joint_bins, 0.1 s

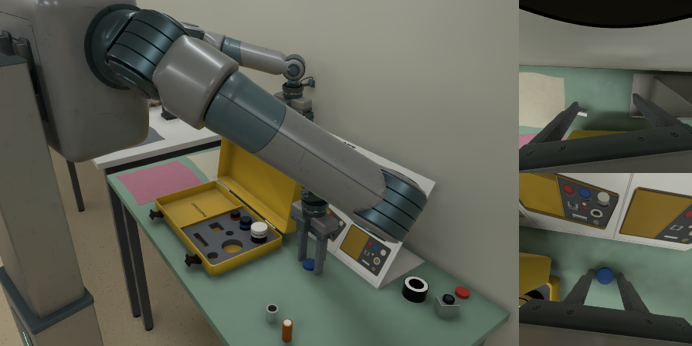R joints 43 52 -82 109 -128 72 -108, 446 -295 13, -1 0 -100, -18 -98 0, 56. L joints 78 8 -95 58 83 -78 52, 723 29 176, 0 0 -100, 0 -100 0, 128. Torso joints 911. Base. Camera -258 -808 743, 62 63 -47, 71 -70 1

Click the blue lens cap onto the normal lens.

128 128 128 128 128 128 128 37 128 128 128 128 128 128 128 255 128 128 128 128
